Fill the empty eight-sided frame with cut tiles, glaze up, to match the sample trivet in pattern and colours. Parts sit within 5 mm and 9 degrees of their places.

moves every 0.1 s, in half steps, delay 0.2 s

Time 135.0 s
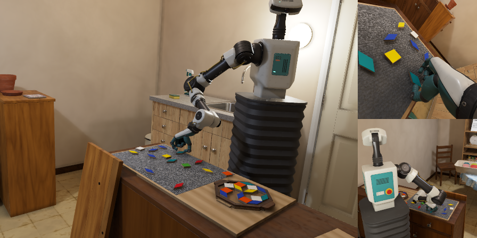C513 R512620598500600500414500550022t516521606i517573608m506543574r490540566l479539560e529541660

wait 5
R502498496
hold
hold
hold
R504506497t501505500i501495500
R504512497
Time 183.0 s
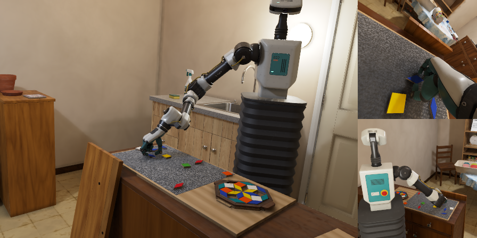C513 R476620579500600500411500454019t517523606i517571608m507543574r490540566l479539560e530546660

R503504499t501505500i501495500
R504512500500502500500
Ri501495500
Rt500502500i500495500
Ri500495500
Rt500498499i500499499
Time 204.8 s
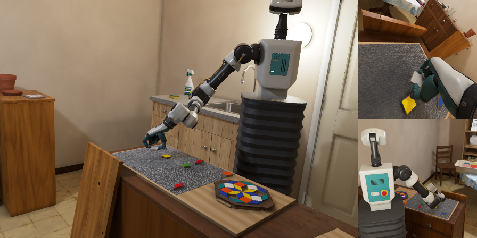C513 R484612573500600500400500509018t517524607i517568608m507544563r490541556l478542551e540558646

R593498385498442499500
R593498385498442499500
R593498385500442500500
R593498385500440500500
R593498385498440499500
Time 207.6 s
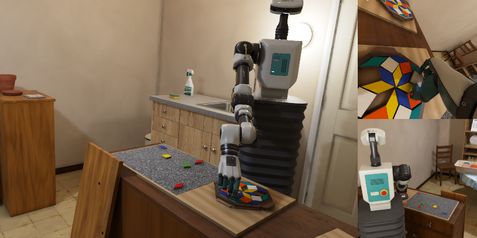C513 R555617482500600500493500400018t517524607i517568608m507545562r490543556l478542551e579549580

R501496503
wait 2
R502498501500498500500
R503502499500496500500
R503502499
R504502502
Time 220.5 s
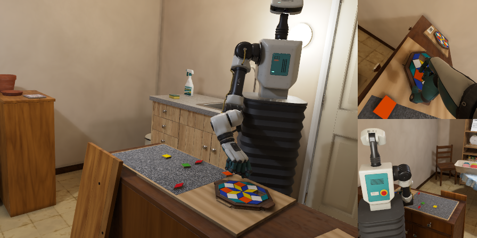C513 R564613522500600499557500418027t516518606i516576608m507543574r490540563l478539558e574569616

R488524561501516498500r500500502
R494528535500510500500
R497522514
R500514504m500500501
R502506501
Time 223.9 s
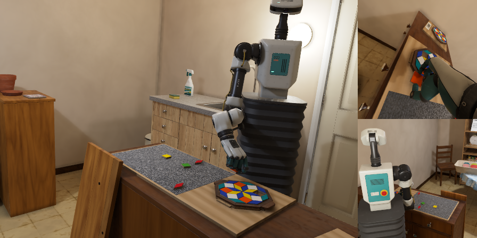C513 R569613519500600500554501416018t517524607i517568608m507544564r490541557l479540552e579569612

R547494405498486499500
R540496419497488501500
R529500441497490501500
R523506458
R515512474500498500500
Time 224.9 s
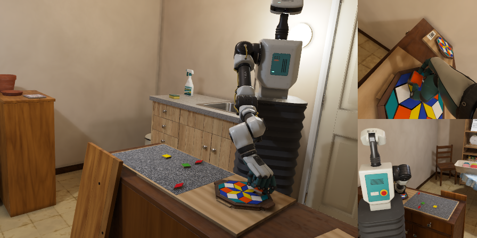C513 R582617491500600501566500425018t517524607i517568608m507545563r490542556l478541551e584551581

hold
hold
R502496501
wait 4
R503494504
hold
hold
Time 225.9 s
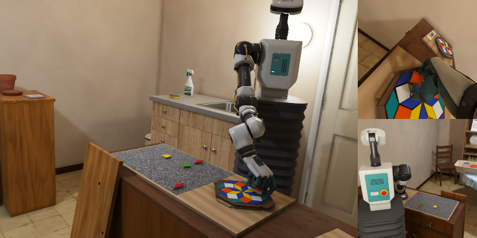C513 R582617491500600500566500425018t517524607i517568608m507545563r490542556l478541551e584552582

hold
R502500501
R500502500500502500500
R499502502
R501502503
hold
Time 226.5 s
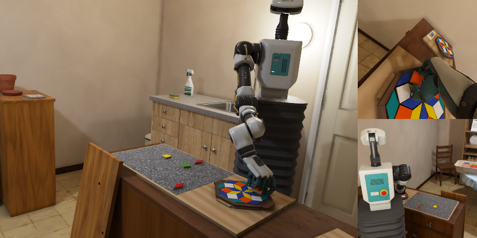C513 R582617491500600500565500424018t517524607i517568608m507545563r490542556l478541551e584551582

hold
hold
R502498501t500503499i500496499
Rt500499500i500499500
R502498501t500498500i500502500
R502494501t500495501i500504500
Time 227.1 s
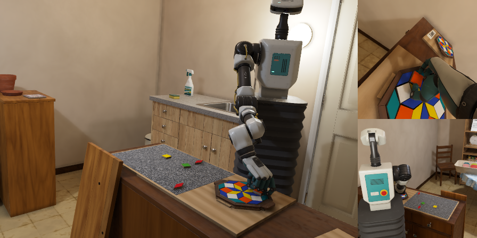C513 R582618491500600500565500424018t517524607i517569608m507545563r490542556l478541551e584551582

R504486502t498492501i499510499m500499503r500499502l500499501
R503478504t498494500m500500506r501497503l501497503
R496470507t499497499i499505499m500500506r500499506l500498505
R487464513t500500499m500500506r500500504l500499503
R463464533i500499500m500499505r500499503l500500502
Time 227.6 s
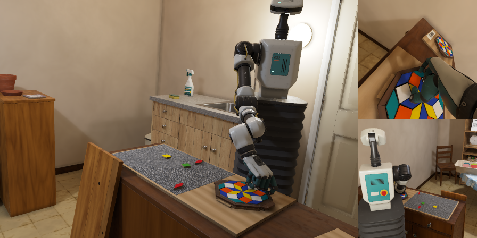C513 R582616491500600500565500424031t516515607i516578607m507544567r490540559l479539553e584552583

R439466550m500499504r500500502l501500502
R413464571r500500502
R400458584r500500502
R392456591r500500502l500500502
R394458588r500500502
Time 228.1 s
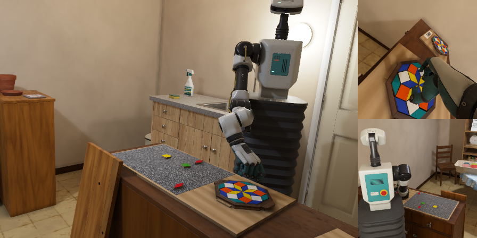C513 R567607503500600499565500424030t516516607i516578607m507543574r490540564l479539557e573561597

R399460582l500500502
R410462574
R428468560
R446476547
R466484532
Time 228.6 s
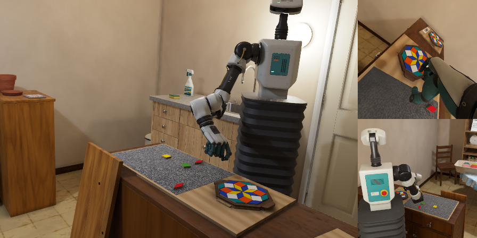C513 R541597524500600499565500424030t516516607i516578607m507543574r490540566l478539560e547560616

R480490517
R494494508
hold
hold
hold
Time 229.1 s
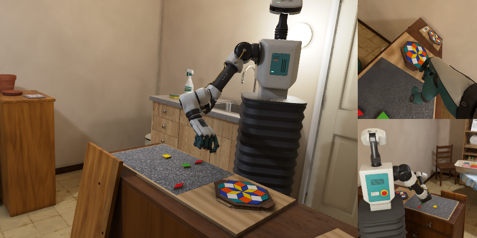C513 R534594530500600500565500424030t516516607i516578607m507543574r490540566l478539560e541557622

hold
hold
hold
hold
R502496501
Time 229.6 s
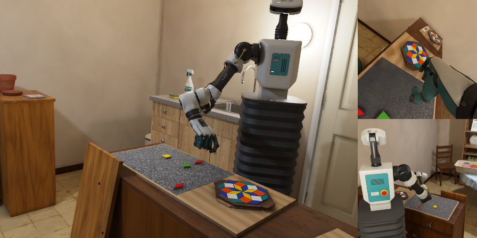C513 R534594530500600500565500424030t516516607i516578607m507543574r490540566l478539560e541557621

hold
hold
hold
hold
hold
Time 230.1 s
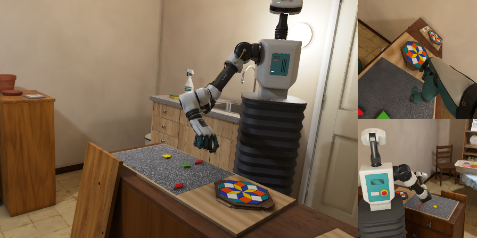C513 R534594530500600500565500424030t516516607i516578607m507543574r490540566l478539560e541557621

done
